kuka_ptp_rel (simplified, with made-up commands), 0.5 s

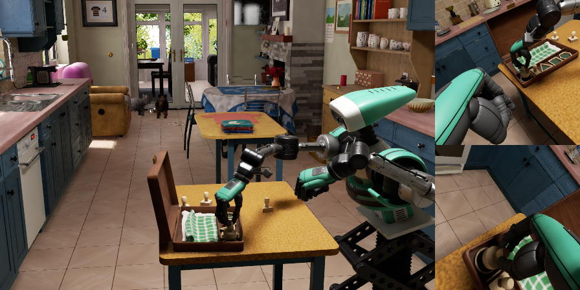R joints 113 -8 -85 52 71 -65 37, 652 181 93, 0 1 -100, 89 45 0, 12, tips 14 32 124, 23 58 125, 6 60 125, -10 43 56, -22 42 51. L joints 109 102 -64 115 121 -69 5, 449 344 221, 3 -39 -92, -95 29 -15, 0, tips 21 -44 80, 17 -48 125, 6 -44 74, -10 -40 66, -22 -39 60. Torso joints 121. Base. Camera 881 1632 714, -13 -96 -24, -99 13 0

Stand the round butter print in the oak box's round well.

R: PTP_REL {A1 -1.56, A2 0.63, A3 -2.94, A4 1.30, A5 -0.33, A6 2.72, A7 1.78}
R: GRIP(0.0)
L: PTP_REL {A1 0.06, A2 -0.06, A3 0.10, A4 -0.03, A5 -0.01, A6 -0.10, A7 0.08}
